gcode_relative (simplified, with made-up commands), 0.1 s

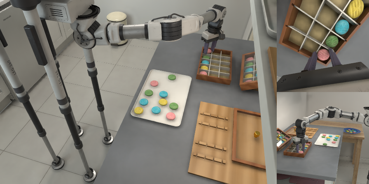R 771 367 38, 0 0 -100, -70 -71 0, 39. Base. Camera 738 -783 758, -24 68 -69, 95 31 -2

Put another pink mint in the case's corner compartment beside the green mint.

G91 G1 X0.0 Y0.0 Z0.0 A0.0 B0.0 C0.0 S54.4
